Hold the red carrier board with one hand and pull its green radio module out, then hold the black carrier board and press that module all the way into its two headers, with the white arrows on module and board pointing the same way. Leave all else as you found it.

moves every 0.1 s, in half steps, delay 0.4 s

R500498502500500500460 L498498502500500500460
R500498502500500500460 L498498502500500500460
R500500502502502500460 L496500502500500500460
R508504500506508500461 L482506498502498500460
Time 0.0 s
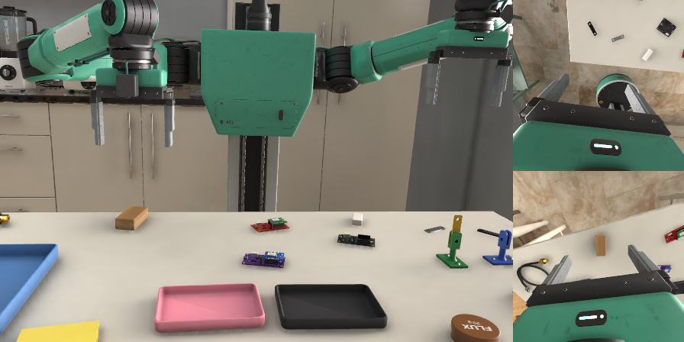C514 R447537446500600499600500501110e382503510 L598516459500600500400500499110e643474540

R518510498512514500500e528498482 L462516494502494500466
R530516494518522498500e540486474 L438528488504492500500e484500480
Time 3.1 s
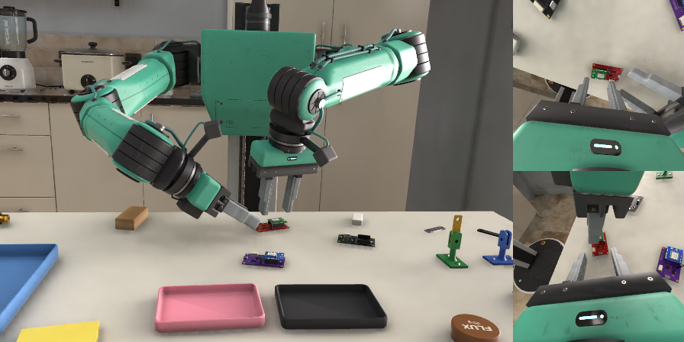C514 R500565433575557532540500408047e415529498 L511564439490597524408500460036e578495495

hold
R502498504
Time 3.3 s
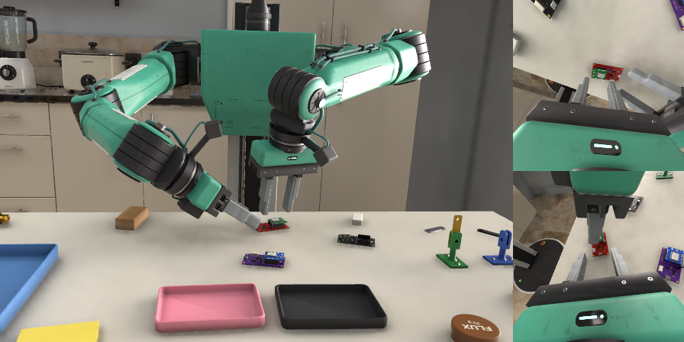C514 R500565433575557532540500408047e415529498 L511564439490597524408500460036e578495495

R506498504 L502500502
R514500506 L502502502
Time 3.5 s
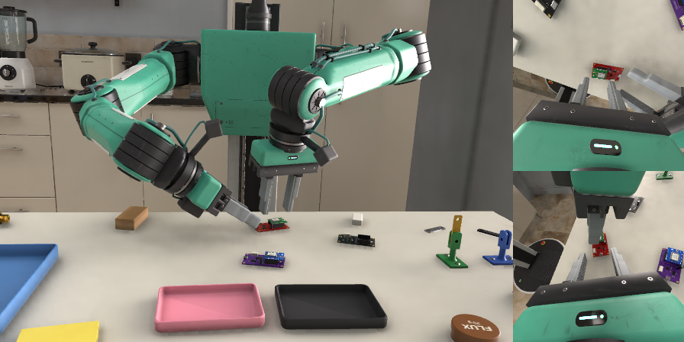C514 R500565433575557532540500408047e415529498 L511564439490597524408500460036e578495495

R524500510 L502506500
R534502514 L502510500
R538504516 L502512500
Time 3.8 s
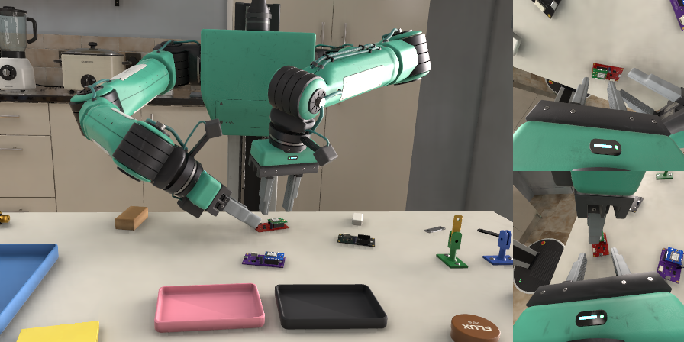C514 R500565433575557532540500408047e415529498 L511564439490597524408500460036e578495495

R532508514 L502512500
R522510510 L502510500e488504498
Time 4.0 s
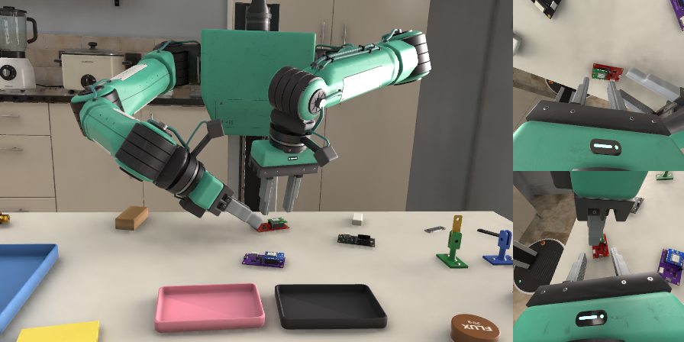C514 R502565434575557532540500408047e416530498 L511564439490597524408500460036e578496495

R512508506 L500508500e488504498
R506506506 L500504500498500500500
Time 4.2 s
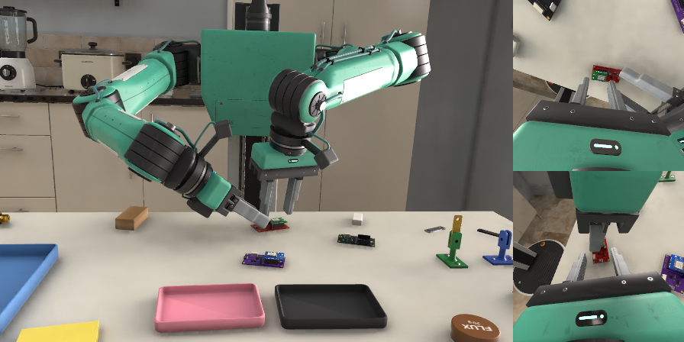C514 R506566435575557532540500408047e418530498 L511566439490597524408500460036e578497495

hold
R500502502 L502500502
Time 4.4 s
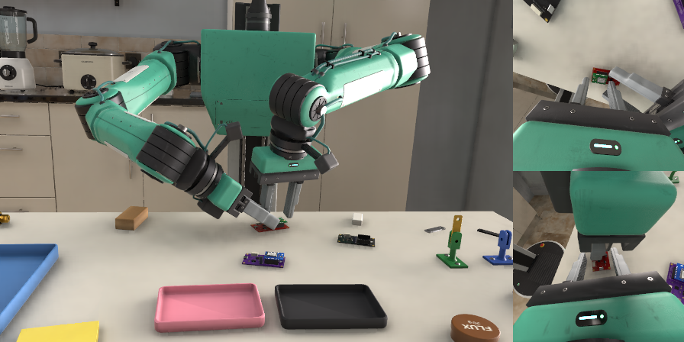C514 R509567436575557532540500408047e419531498 L512567439490596524408500460036e577497495

R500500502
hold
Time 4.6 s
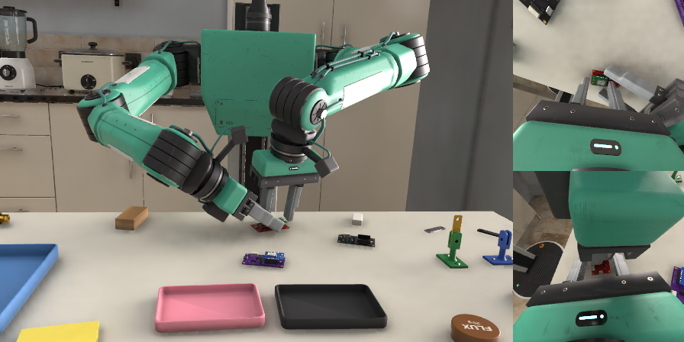C514 R510568436575557532540500408047e419532498 L511568438490597524408500460036e577497495

hold
R500500502500500500460 L500498504500500500464
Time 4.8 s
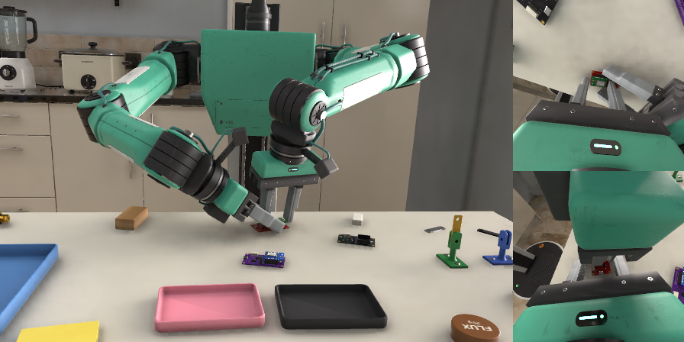C514 R510568437575557532540500408047e419532498 L512569438490597523408500460036e577497495

R500500502500500500460
R500500502500500500460
R500500504500500500490
R500504504500500500490
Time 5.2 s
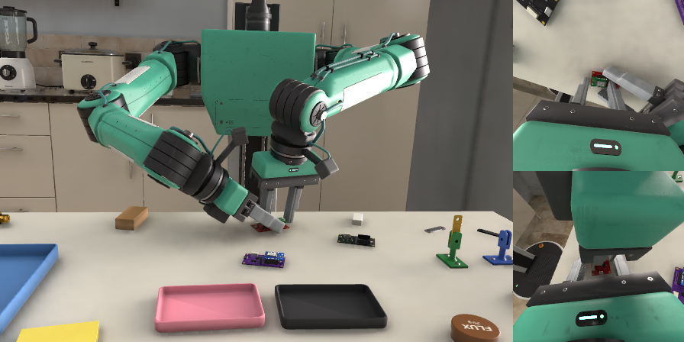C514 R510568437575557532540500408047e419532498 L512569438490597524408500460036e577497495

R500508502500500500490
R500514502
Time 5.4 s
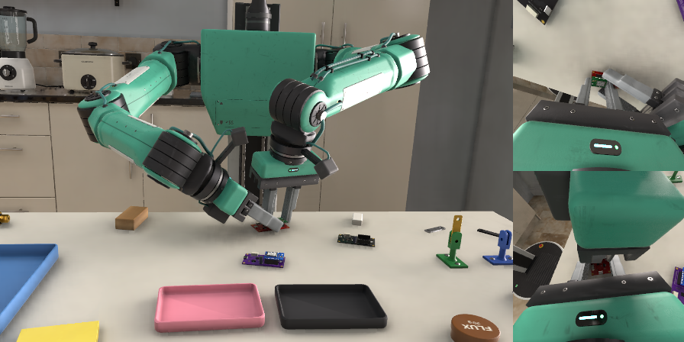C514 R510568437576557532540500408034e419532498 L511569438490597524408500460027e577497495

R500520502 L500496500
R500522502500500502500 L500494500
L500492500
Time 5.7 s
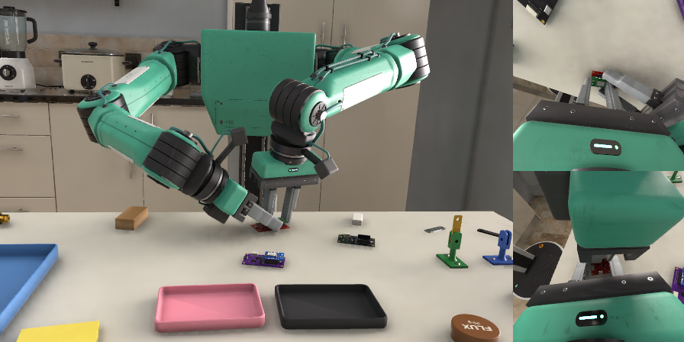C514 R510568437576557532540499408034e419532498 L511569439490597523408500460027e578497495

R500524502 L500488500
L500482500
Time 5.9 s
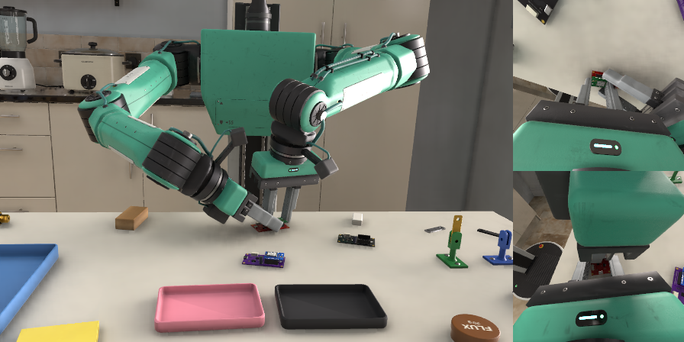C514 R510568437576556533540499408034e420532498 L511569439490597523408500460027e577497495

L500478500
L500478500
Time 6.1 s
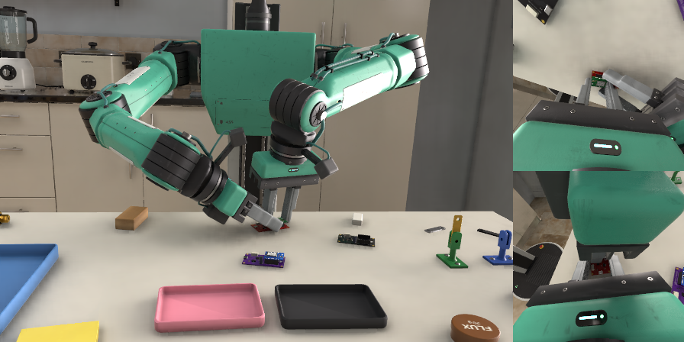C514 R510568437576556533540499408034e420532498 L511569439490597523408500460027e577497495

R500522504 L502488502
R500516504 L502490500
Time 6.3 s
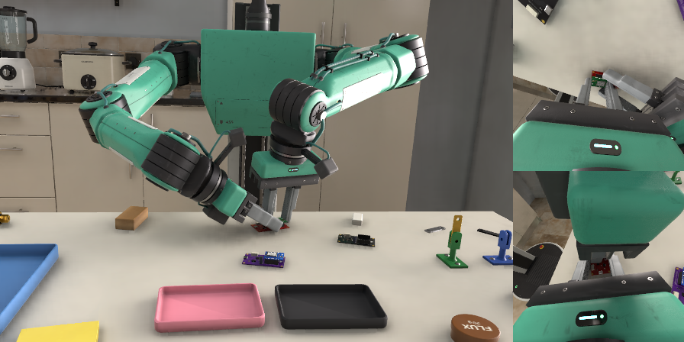C514 R510568437577555533540499408034e420533498 L511568439490597523408500460027e577497495

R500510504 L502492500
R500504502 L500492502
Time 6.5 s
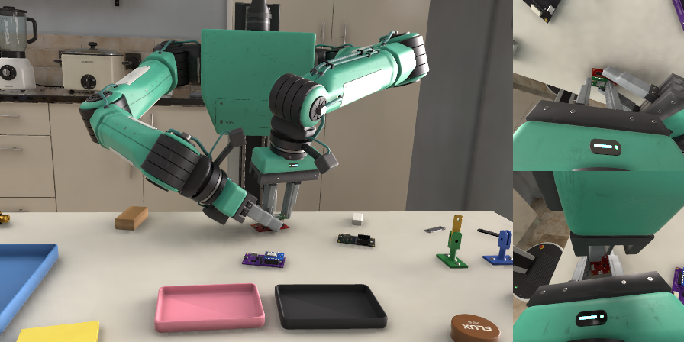C514 R510568437576555533540499408034e420532498 L511565439490597523408500460027e577496495

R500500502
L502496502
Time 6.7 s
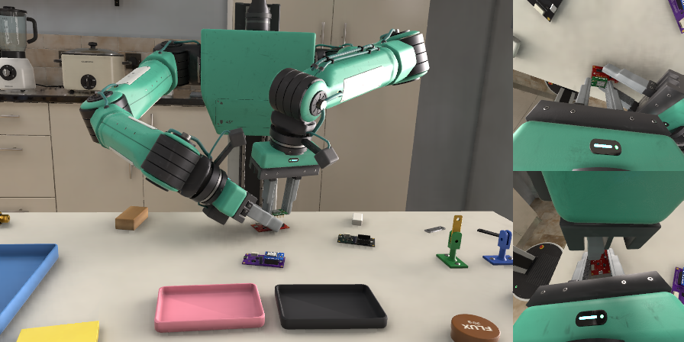C514 R510568437576555533540499408034e420533498 L511564439490597523408500460028e578495495

hold
hold
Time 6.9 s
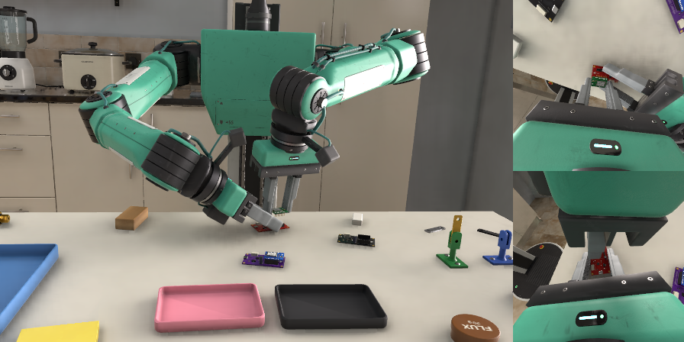C514 R510568437576556533540500408034e420532498 L511564438490597524408500460027e578495495

hold
R500500504500500502513 L500498502
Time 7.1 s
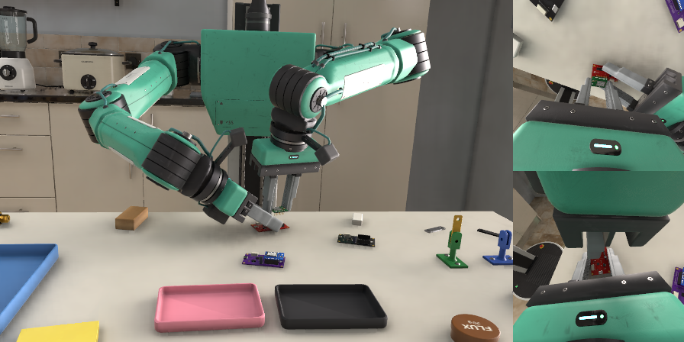C514 R510568437576556533540500408034e419532498 L511563438490597524408500460027e578495495

L500496502
R500498502
